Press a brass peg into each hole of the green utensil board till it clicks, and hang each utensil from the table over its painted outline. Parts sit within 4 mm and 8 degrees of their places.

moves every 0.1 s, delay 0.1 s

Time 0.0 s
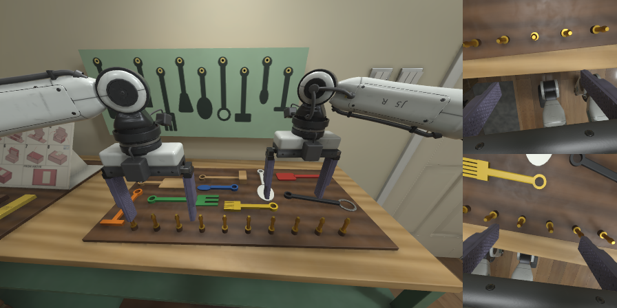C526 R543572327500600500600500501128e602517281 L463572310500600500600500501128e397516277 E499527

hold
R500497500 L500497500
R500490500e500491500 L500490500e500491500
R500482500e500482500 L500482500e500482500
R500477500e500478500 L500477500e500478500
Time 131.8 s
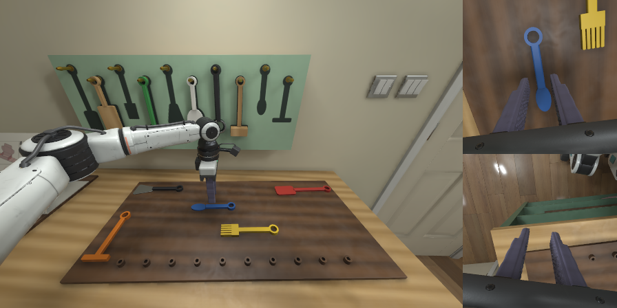C528 R601579269500600500404500527034e636534206 L485605354500600500500500400034e423535312 E516529

hold
hold
L500509501
L499519501500499500500
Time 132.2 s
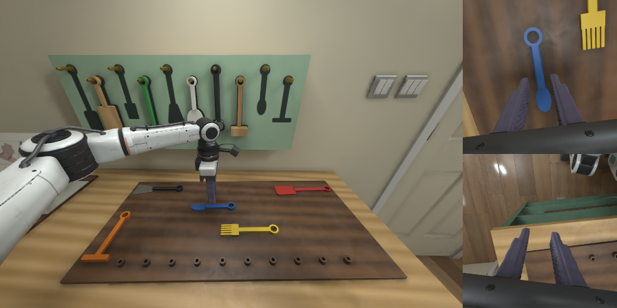C528 R601579269500600500404500527034e636534206 L485606354500600500500500400034e423536312 E516529

L499523501e500506500
L500521501
L500517500
L500512499500500500466
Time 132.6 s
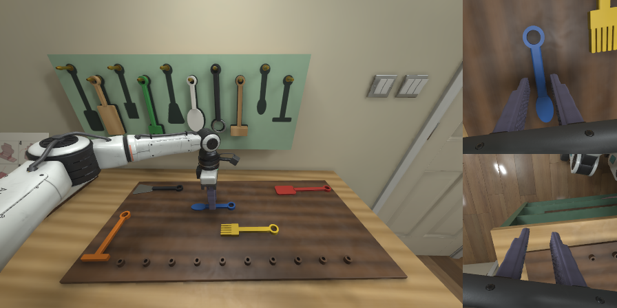C528 R601579269500600500404500528034e635534206 L485616354500600500501500400034e423539312 E516529

L500506500
L500503500
hold
hold
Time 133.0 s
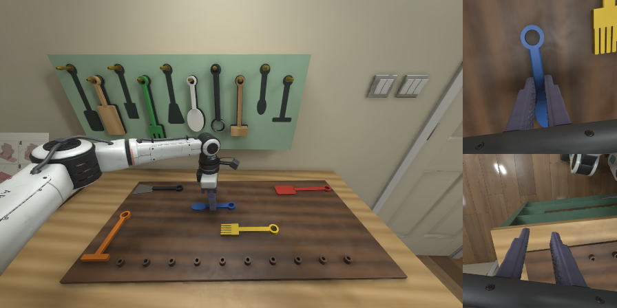C528 R601579269500600500404500528034e635534207 L485617354500600500501500400015e423540312 E516529

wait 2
L500489500
L500477500
L504465502503497500500
L508458504507493499500
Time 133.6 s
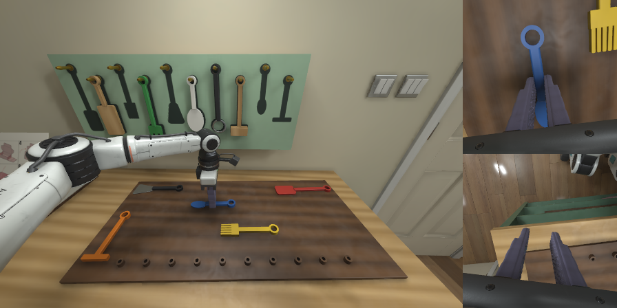C528 R601579269500600500404500527034e636534206 L485612354500600500501500400015e423538312 E516529

L513455507514487498500e498475497
L516455509519481497500
L519456510522479495500
L521457510522479493500
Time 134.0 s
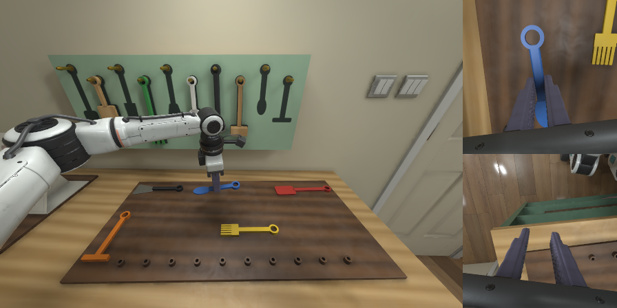C528 R601579269500600500404500527034e636534206 L490594357501598520520520404015e422529310 E516529

L522457511522479491500
L522457511522480489500e513481498
L523458511522481487500e515482498
L523458511522482486500e517483498
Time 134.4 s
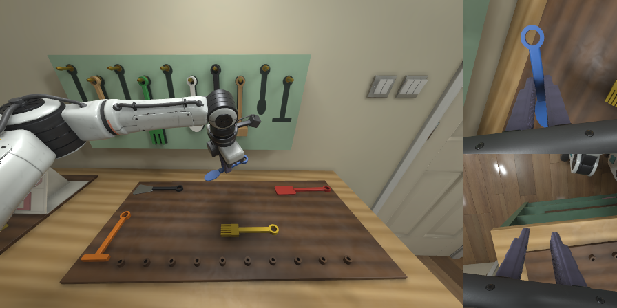C528 R601579269500600500404500527034e635534206 L501572362502583556556546431015e427518309 E516529

L523457512522484484500
L524456512522485483500
L524457511522486482500
L524457512523488481500
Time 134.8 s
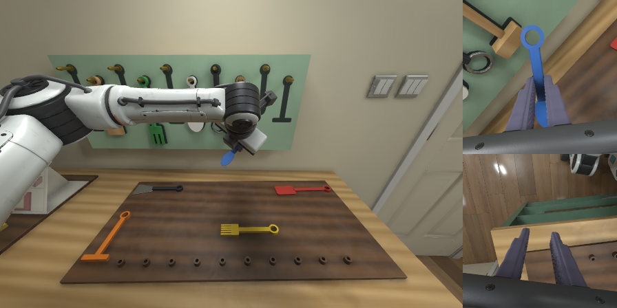C528 R601579269500600500404500527034e636534206 L510555367503562578578547460015e434514309 E516529

L524456513523490479500e522495499
L524456513522491479500e523496499
L524457514522493478500e524500500
L524458515522496478500e523503500
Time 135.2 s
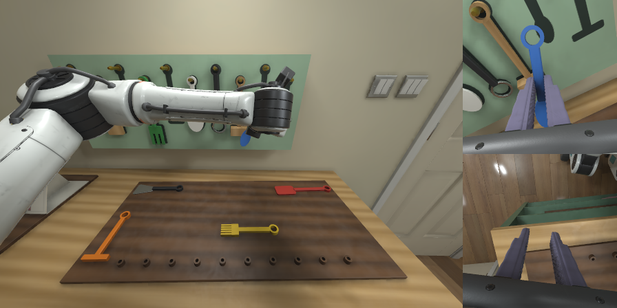C528 R601579269500600500404500527034e636534206 L522533373502528596596525490015e447512308 E516529

L522462520519498482500e521505500
L519467523515499486500e520506500
L512479519509500491500e513504500
L505491513e505502500
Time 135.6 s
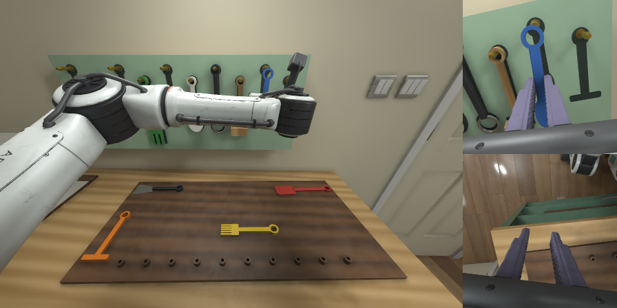C528 R601579269500600500404500527034e635534206 L531519381502503600600503498015e454514308 E516529

L501498507e501501500
L500500502
L500500500501500500500
hold
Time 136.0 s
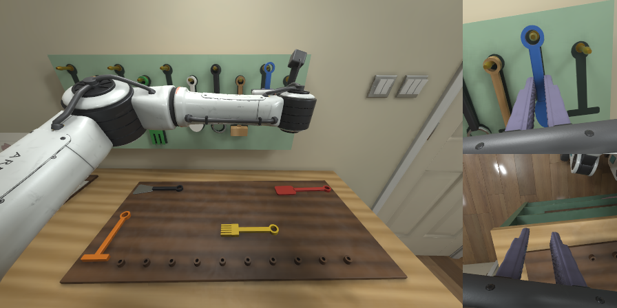C528 R601579269500600500404500528034e636534206 L532516384503500600600500497015e456514308 E516529

hold
hold
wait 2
L500501500
hold
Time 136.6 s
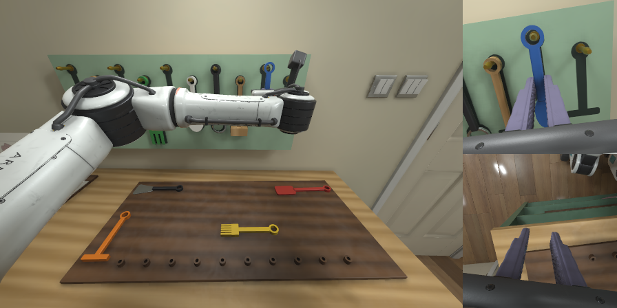C528 R601579269500600500404500527034e635534206 L532516384503500600600500497015e456514308 E516529

hold
hold
L500500511
L500500523501500500500
L501501526
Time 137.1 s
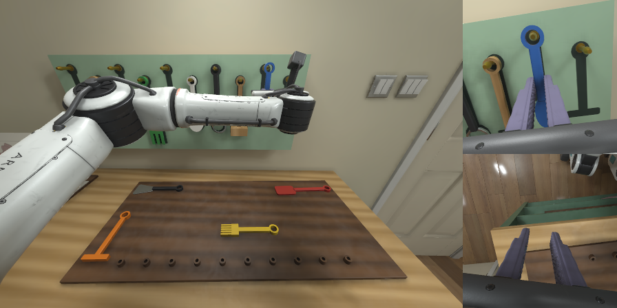C528 R601579269500600500404500527034e636534207 L532516386502500600600500498015e456515308 E516529

L500501523
L500502517e504502500
L500503510
L501503504
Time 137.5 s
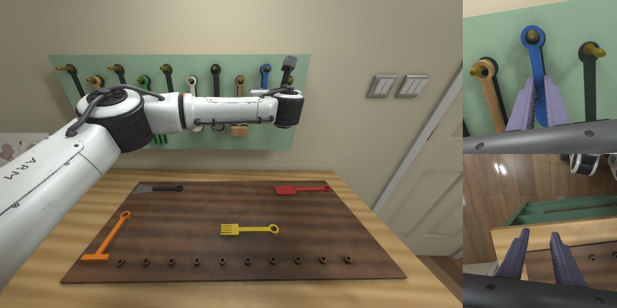C528 R601579269500600500404500527034e636534206 L532517396502499600600500498015e458517309 E516529

hold
L500501500
hold
L500501500500500500519
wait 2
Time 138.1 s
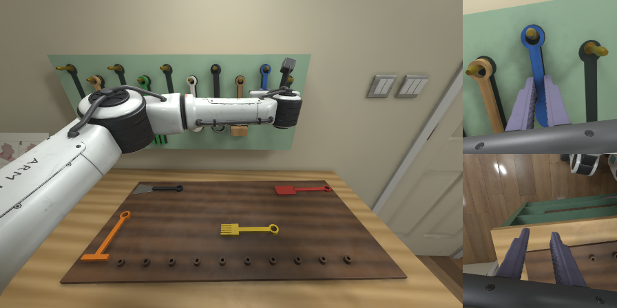C528 R601579269500600500404500527034e635534206 L532518397503498600600500497015e458518309 E516529

hold
L500499498
L500499487
L499501475499500501500
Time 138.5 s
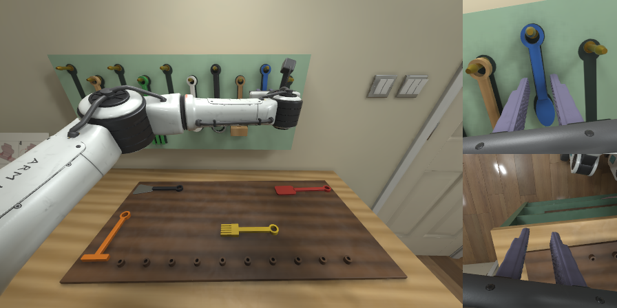C528 R601579269500600500404500527034e635534206 L532518395503499600600500497034e458517309 E516529

L497513464494500506500e491491499
L495527460489500511500e491490498
L495535464484501516500
L494538470479503520500
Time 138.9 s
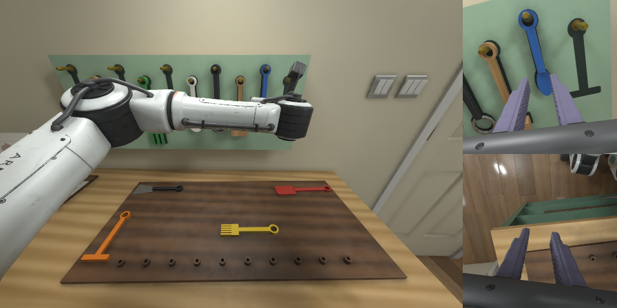C528 R601579269500600500404500527034e636534206 L531526380503510599599511496034e454515309 E516529

L494539472477505522500
L494539473478507522500e496495499
L495539474478508520500e496496499
L494540474478509519500e496500500
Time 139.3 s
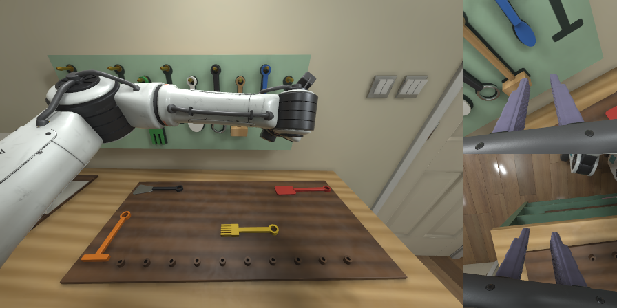C528 R601579269500600500404500527034e635535206 L528543368503543590590539479034e451513308 E516529

L495540473478512518500
L495539473478513517500
L494539474478514516500
L495540474478516515500
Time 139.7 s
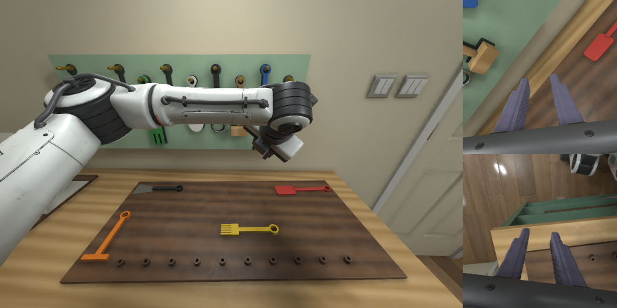C528 R601579269500600500404500528034e636534206 L526560356502570571570549449034e449514309 E516529

L495539473478517514500
L495539473478518512500e497514505
L495538474478519510500e495515505
L494538474478520508500e496518505
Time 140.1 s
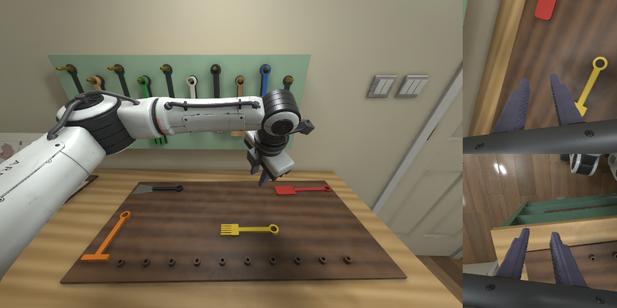C528 R601579269500600500404500527034e635535206 L523578344501590543543538418034e448520311 E516529

L494538474478521507500
L495538475478521505500
L496538478481518503500
L496537481486514502500
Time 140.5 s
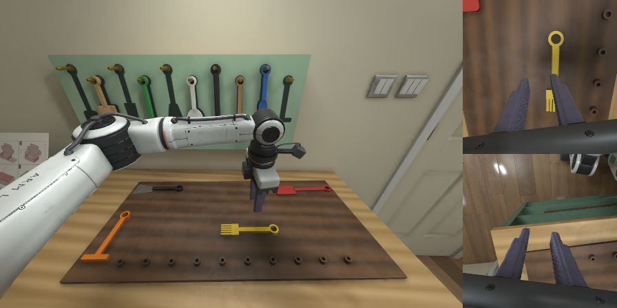C528 R601579269500600500404500528034e635534206 L521595333501599511511510401034e446529313 E516529

L497527488492508501500
L499516495497503500500
L500507499
hold
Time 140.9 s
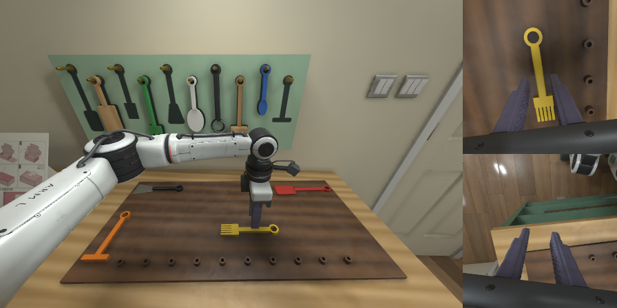C528 R601579269500600500404500528034e636534206 L520605328500600500500500400034e446538314 E516529

hold
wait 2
L500509501
L500519501500499500500
L500523501e500507500
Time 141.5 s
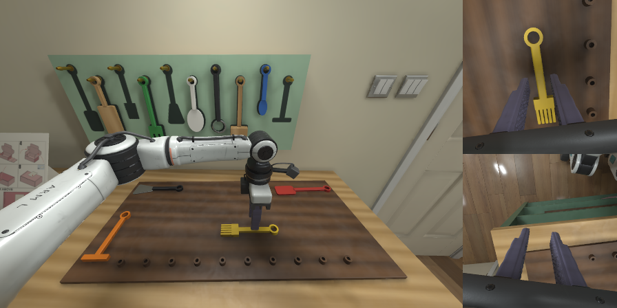C528 R601579269500600500404500527034e635534206 L520608329500600500501500400034e446539314 E516529

L500522500
L500517500
L500512500500500500466
L500506500
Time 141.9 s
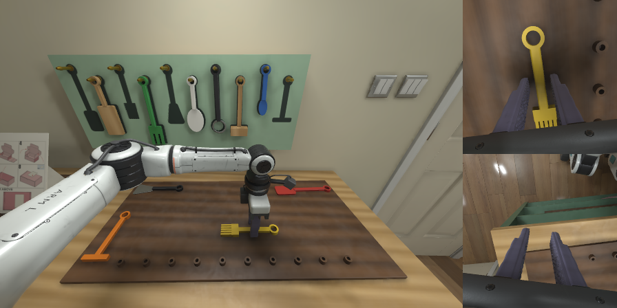C528 R601579269500600500404500527034e636534206 L520617329500600500502500400034e447543314 E516529

L500503500
hold
hold
hold
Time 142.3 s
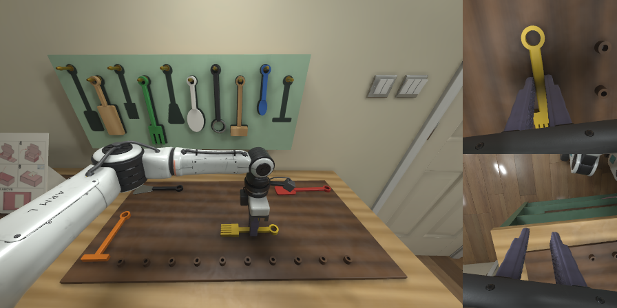C528 R601579269500600500404500527034e636534206 L520618329500600500502500400015e447543314 E516529

hold
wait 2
L500488500
L499475500
L492466503502499500500
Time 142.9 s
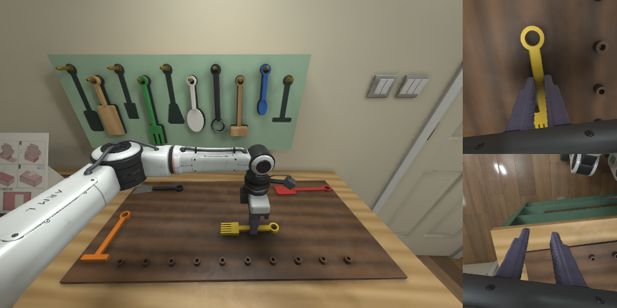C528 R601579269500600500404500527034e635534206 L520612329501600500502500400015e446541314 E516529

L483461507504496500500
L471458512508491500500
L461458516514486499500e460473494
L455460519517483497500e454474490
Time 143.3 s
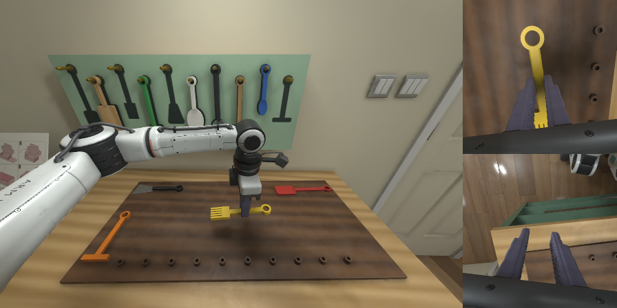C528 R601579269500600500404500527034e635534206 L510597333501599510511510401015e438534314 E516529

L453461520518481496500
L453463521519481495500
L452463521520482493500
L451463522520482492500
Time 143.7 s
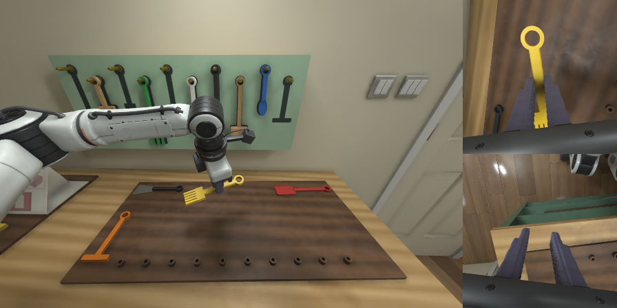C528 R601579269500600500404500527034e635535206 L490580342502592539540535415015e417526308 E516529

L451464522519483490500
L451464522519484489500e455503470
L451464522520484488500e457505467
L451464521520485487500
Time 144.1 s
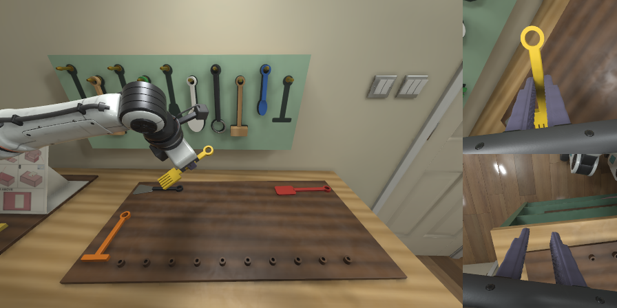C528 R601579269500600500404500528034e636534206 L468563352503575566566548442015e396525296 E516529

L451464521519487486500
L451464522519488484500
L450464522520489483500
L450463522520491483500
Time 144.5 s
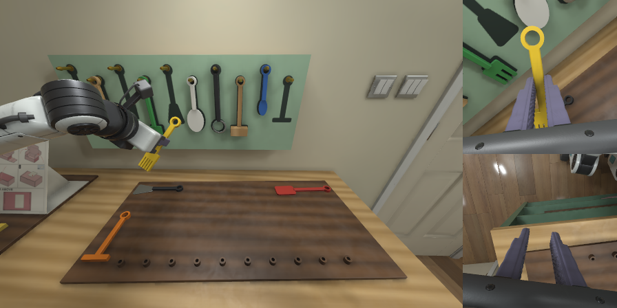C528 R601579269500600500404500527034e636534206 L446547362503552585586542471015e379532280 E516529

L451463522520492482500
L451464523520493482500
L451464524520495481500
L452465525519496481500
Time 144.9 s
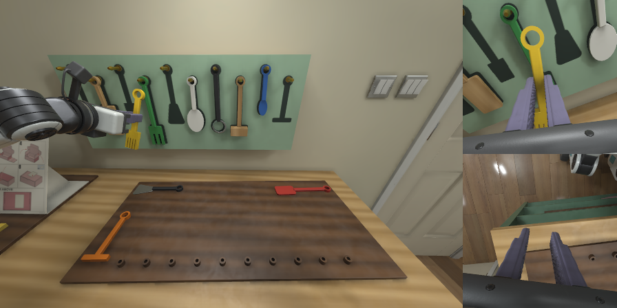C528 R601579269500600500404500528034e636534206 L421529374503520598598518493015e368541259 E516529

L454467526517498483500
L462474527512499489500
L472481525507499494500
L486489518
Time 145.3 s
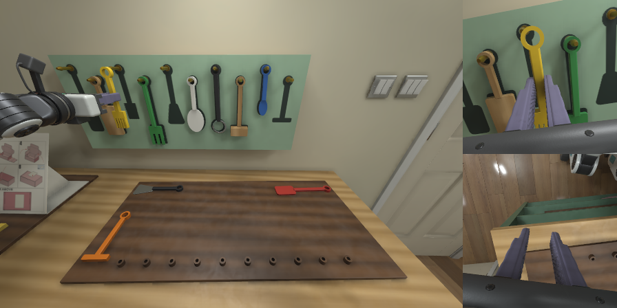C528 R601579269500600500404500528034e636535206 L405518384503502600600502497015e367542255 E516529

L496496510501500499500
L500499504
hold
hold
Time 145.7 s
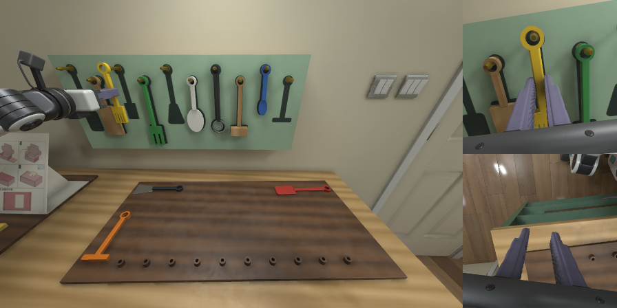C528 R601579269500600500404500527034e636534206 L403516388503500600600500497015e368542258 E516529

L501500512501500500500
L501500523502500501500
L501501527
L500500523
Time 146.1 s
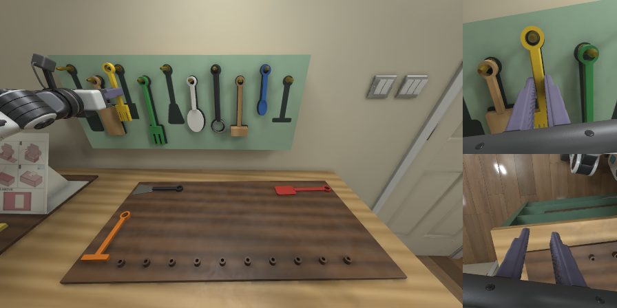C528 R601579269500600500404500527034e635534206 L403516394503499600600501497015e369541262 E516529

L500502516
L500504510
L500503505
hold
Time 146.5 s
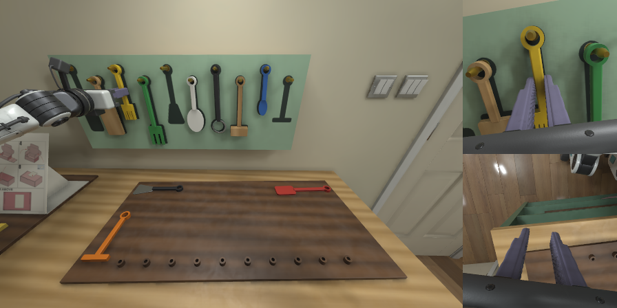C528 R601579269500600500404500527034e636534206 L403518401502499600600501498015e371540268 E516529

hold
L500500500500500500519
hold
hold
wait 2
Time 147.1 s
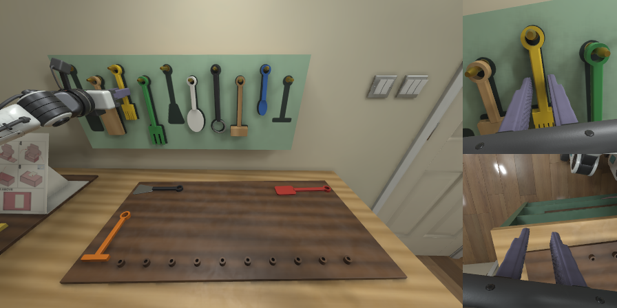C528 R601579269500600500404500527034e636534206 L403518401502498600600501498034e372539268 E516529

hold
L500500497
L500500487
L499502474
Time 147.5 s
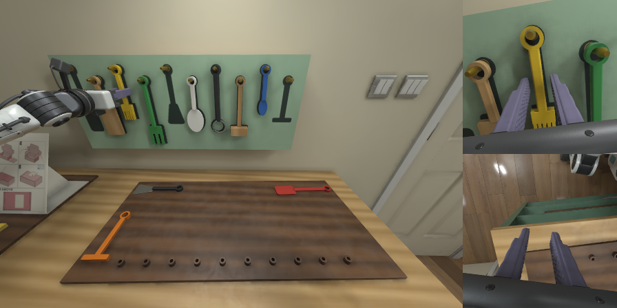C528 R601579269500600500404500527034e636534206 L403518401503499600600501497034e371540268 E516529

L499512464496500500500
L500523461491500500500
L501529466486500500500
L502531472482500500500
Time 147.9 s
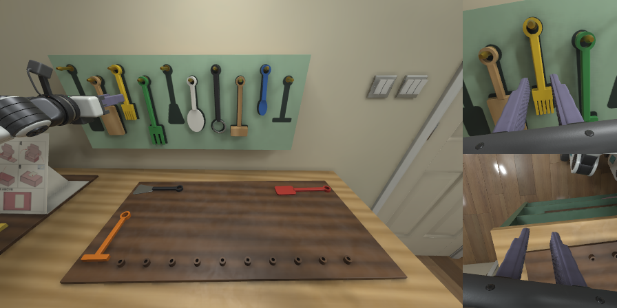C528 R601579269500600500404500528034e636534206 L403524385502507600600500498034e367542254 E516529

L502532475481500500500
L502532475481501500500
L502532475481501500500
L502533475481500500500
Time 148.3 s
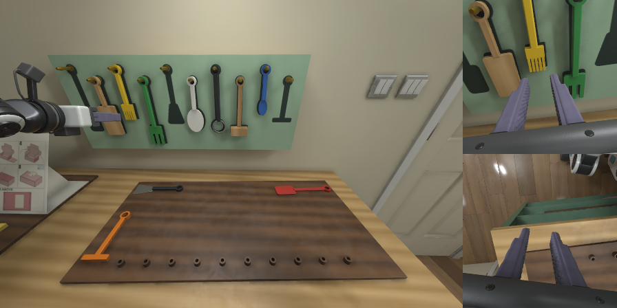C528 R601579269500600500404500528034e636534206 L404536374502531595600500498034e366542250 E516529

L502533476482500500500
L502532476482500500500
L501532476481499500500
L502532476481499500500e500501507
